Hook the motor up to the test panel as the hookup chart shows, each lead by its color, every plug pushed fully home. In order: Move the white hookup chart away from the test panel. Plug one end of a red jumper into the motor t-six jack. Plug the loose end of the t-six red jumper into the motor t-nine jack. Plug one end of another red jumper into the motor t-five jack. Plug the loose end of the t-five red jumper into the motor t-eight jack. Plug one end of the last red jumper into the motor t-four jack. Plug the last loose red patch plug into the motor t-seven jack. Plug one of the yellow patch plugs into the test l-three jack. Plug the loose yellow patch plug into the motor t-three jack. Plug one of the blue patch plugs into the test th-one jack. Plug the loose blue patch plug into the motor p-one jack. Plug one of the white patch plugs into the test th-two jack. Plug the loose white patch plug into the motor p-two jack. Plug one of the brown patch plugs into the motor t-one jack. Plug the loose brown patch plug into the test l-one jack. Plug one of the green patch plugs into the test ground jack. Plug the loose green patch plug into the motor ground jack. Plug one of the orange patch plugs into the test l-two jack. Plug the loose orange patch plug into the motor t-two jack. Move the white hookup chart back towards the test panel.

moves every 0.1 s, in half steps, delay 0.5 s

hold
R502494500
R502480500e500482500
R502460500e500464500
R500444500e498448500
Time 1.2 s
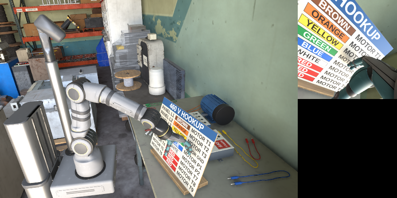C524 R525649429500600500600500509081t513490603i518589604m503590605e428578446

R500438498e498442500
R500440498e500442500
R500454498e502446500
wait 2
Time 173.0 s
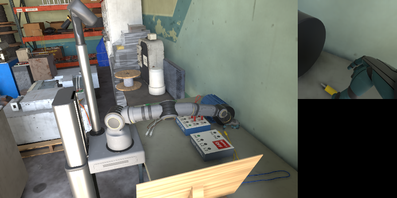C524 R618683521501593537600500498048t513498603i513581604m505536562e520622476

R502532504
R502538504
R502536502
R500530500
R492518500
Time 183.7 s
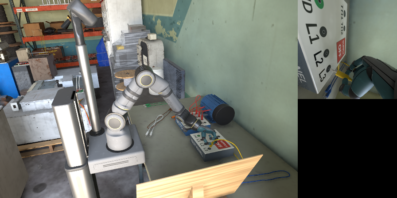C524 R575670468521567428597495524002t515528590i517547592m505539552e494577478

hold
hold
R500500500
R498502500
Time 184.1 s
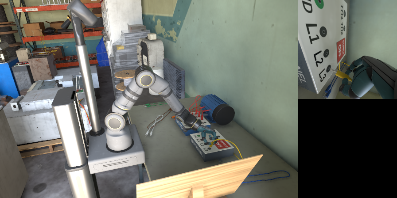C524 R575670468521567428597495524002t515528590i517547592m505539552e494577478

R498506500t503511495m500499501
hold
R500508500
R500506500
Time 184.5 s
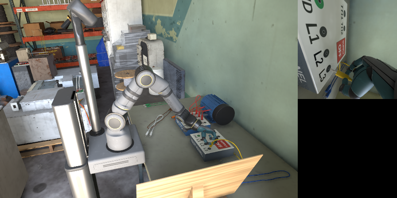C524 R575670468521567428597495524002t515528590i517547592m505539552e494577478

R498506504
R496504508
R495504512
R493502516
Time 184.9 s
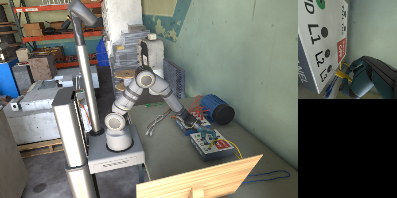C524 R575671468521567428597495524002t515528590i517547592m505538552e494578478

R493504516
R493504516t503513494i501488492
R495504512t504515492i502486490
R496504508t504517490i503484488
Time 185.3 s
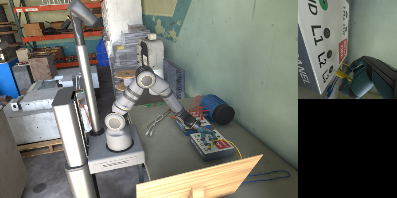C524 R575672468521567428597495524002t515528590i517547592m505538553e494578479

Rt504520488i503482486
Rt504522486i504481485
Ri505480485
Ri505480484
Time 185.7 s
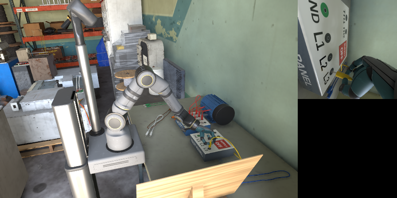C524 R574672471521566428597494523002t515528590i517547592m505538553e494578480

hold
hold
R502506500
R502510500
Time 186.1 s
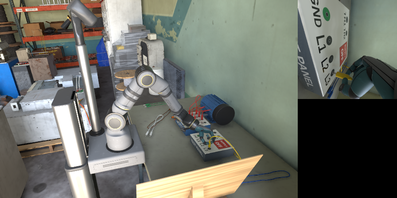C524 R573672471521566428597495524001t515528590i516547592m505538553e494578480

R500516498
R500524500
R500526500
R498530500
R498532500
R498534500
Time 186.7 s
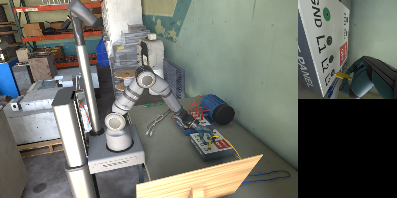C524 R573673471521566428597495524001t515528590i515547592m505538553e495578480

R498528500
R500528498t504521487
R500524498
R502514498
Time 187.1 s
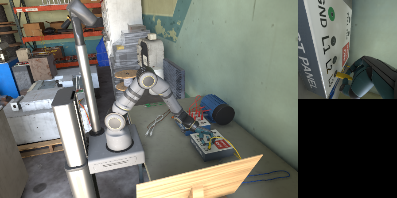C524 R573675471521566428597494523001t514529590i515547592m505538553e497580480

R502506500
R502504500
hold
R502504498
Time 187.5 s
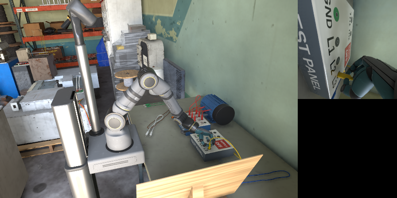C524 R573677471522566428597493523000t511530589i515548592m505538553e498580480

hold
hold
R502504498t505516491i504483488
R502502500t501506498i501493497
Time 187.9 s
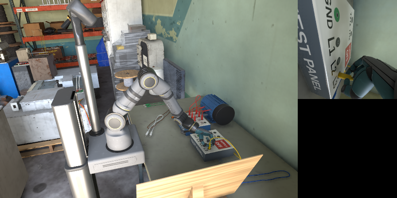C524 R573677471521567429597494523000t511530589i515548592m505538553e497580480

R502500500t500499500i500500501
Rt500499500i500501500
Rt500498500i500502500
Rt500498500i500502499
R500498502t500494500i499507499m500500501
R499492510t501488501i498512499m500499505
R493478522t502490501i499510499m500498506
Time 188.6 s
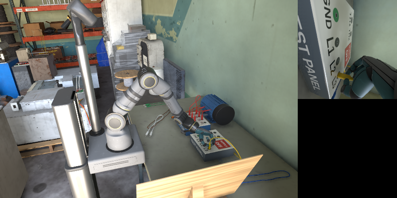C524 R573676472521567428597494523003t511528589i515549593m505538553e497580480

R490460533t502496501m500499506
R490440543502502502500m500500505
R495422546506504502500t501502500m500501504
R505402550514510505500
R519386555522516507500e450468495
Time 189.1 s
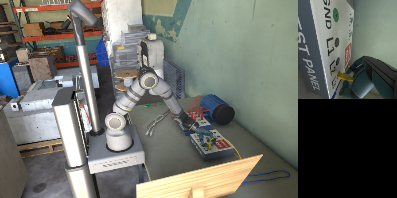C524 R573676472521567428597495524015t511519590i514558592m505537555e496579481

R538382562533522508500
R556390575542526508500
R573414592548530507500
R586444607550532507500
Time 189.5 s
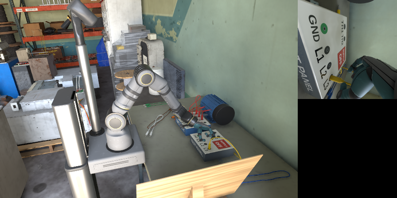C524 R572667478520568429597495522018t513518590i514561591m505536561e490575482

R592482613552534505500
R592518611552534503500
R584558597552534499500
R573592582552536495500
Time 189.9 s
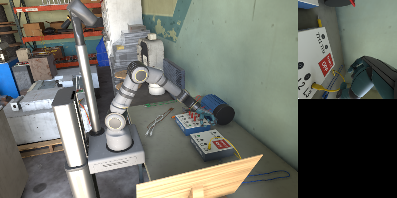C524 R577650488510579439599495510018t513518590i514561591m505537562e487573482

R560622567550534493500
R549640553548534491500
R538644540541528490500
R528636528533524490500
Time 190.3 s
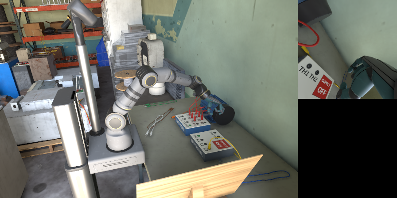C524 R591648506499592462600498492018t513518590i514561591m505537562e501584486

R517616519524516493500
R509594512
R504568504
R502546500
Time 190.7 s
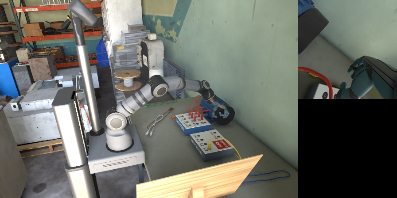C524 R599662516496599484597500476018t513518590i514561591m505537562e509595489

hold
R500512500
hold
hold
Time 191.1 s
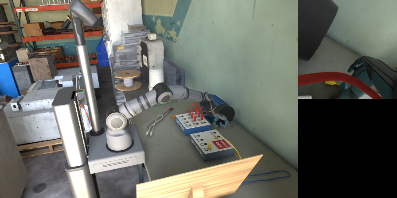C524 R603683521499600499594501466018t513518590i514561591m505537562e514607491

hold
hold
R500508498512506495500
R498520498522510491500
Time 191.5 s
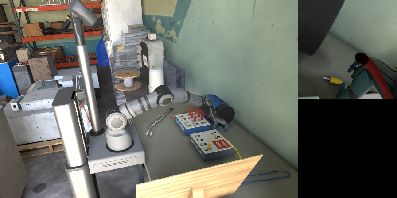C524 R603687521499600500594501466018t513518590i514561591m505537562e515608491

R498534496527512488500
R498542498527510488500
R498540498
R498532498512504495500
R500520500
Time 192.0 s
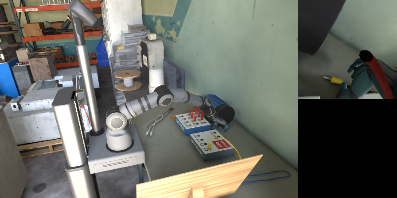C524 R603688521500600502594500465018t513518590i514561591m505537562e515608491

hold
hold
hold
Rt501502501i500498501
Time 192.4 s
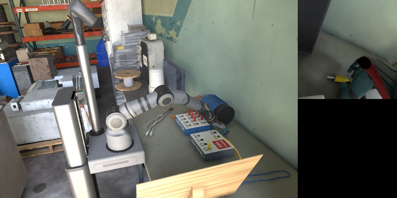C524 R603693521506599514592500460018t513518590i514561591m505537562e515608490

Rt501504501i500496501
hold
Ri500495500
Rt500503500i500495500
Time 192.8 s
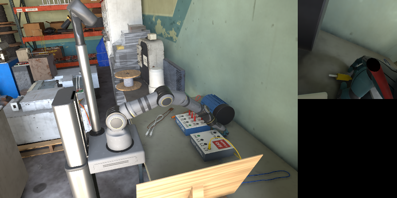C524 R603695521507598516591500460018t513518590i514561591m505537562e515608490

R500504498i500495500
Ri500495500
Rt500503500i500495500
Ri500495500
Rt500503500i500495500
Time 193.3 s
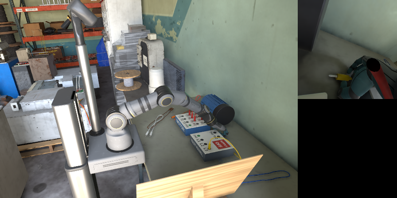C524 R603695521507598516591500460012t514522591i514556592m505537562e515608490

Rt500499500i500499500
Rt500502499i500497498m500500499
Rt501506497i501495496m500500497
Rt501508497i502493496
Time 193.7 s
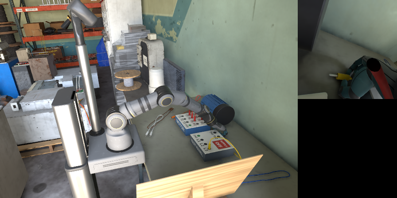C524 R603695521507598516591500460006t514525590i515550592m505537562e515608490

Ri501494497m500500497
Rt501508498i501493498m500500497
hold
Ri501492497m500500497
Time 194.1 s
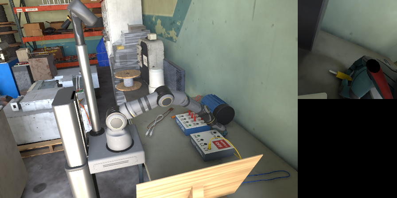C524 R603695521507598516591500460004t515526589i515548590m506537561e515608490

Rt501509497
Rm500500498
Rm500500498
hold
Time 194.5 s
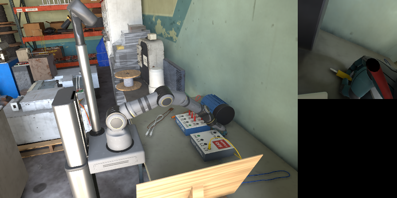C524 R603695521507598516591500460002t515527589i516547591m506537558e515609490

hold
Rm500501498
hold
hold
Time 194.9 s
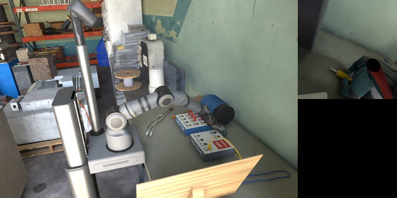C524 R603695521507598516591500460002t515528590i515547591m506537555e515608490

hold
hold
hold
hold
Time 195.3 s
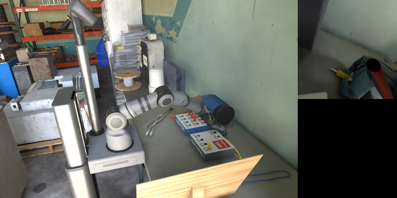C524 R603695521507598516591500460002t515528590i515547591m506538553e515608490

hold
hold
hold
hold
hold
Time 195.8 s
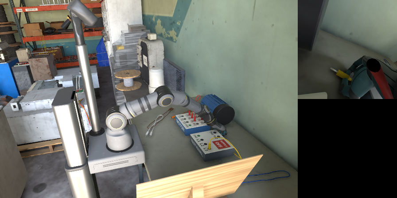C524 R603695521507598516591500460002t515528590i515547591m506538552e515608490

hold
hold
hold
hold
hold
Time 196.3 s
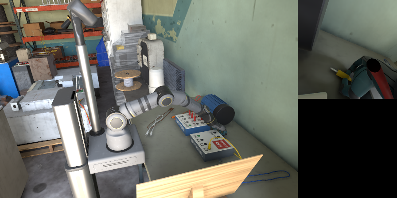C524 R603695521507598516591500460002t515528590i515547591m506538552e515608490

hold
hold
hold
hold
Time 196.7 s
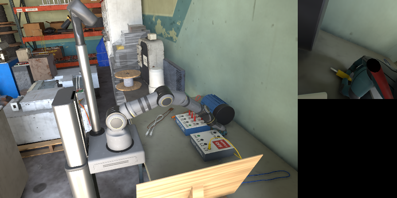C524 R603695521507598516591500460002t515528590i515547591m506538552e515608490

hold
hold
hold
hold
hold
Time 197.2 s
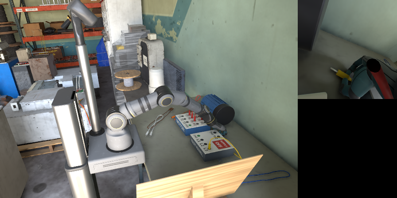C524 R603695521507598516591500460002t515528590i515547591m506538552e515608490

hold
R500494500
R498482498t501514493i503487491m500500501
R496458496t502521487i504481485
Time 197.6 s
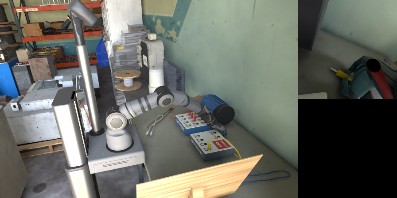C524 R603695521507598516591500460002t515528590i515547591m506538552e515608490

R491434490t502517490i504484488e481450491
R481406477t501512494i502488493m500500499
R468388462t501508497i502491496
R455370442t501510496i502489494
R442358429
